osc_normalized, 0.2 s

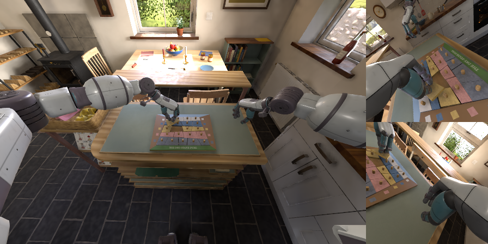R 620 -330 146, 5 1 -100, 90 42 5, 26, tips 21 35 153, 33 81 154, 9 82 155. L 671 74 89, -4 -5 -100, 0 100 -5, 0, tips 22 -46 153, 34 -67 155, 9 -64 155. Base. Head 0 49. Camera 136 0 662, 66 0 -75, 0 -100 0

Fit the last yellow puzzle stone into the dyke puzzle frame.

[0.000, 0.000, 0.000, 0.000, 0.000, 0.000, 0.56, 0.000, 0.000, 0.000, 0.000, 0.000, 0.000, 0.000, 0.000, 0.000, -0.087, -0.082, 0.000, -0.014, 0.024, -0.343, 1.00, 0.000, 0.000, 0.000, 0.000, 0.000, 0.000, 0.000, 0.000, 0.000, 0.000, 0.000, 0.000, 0.000, 0.000]
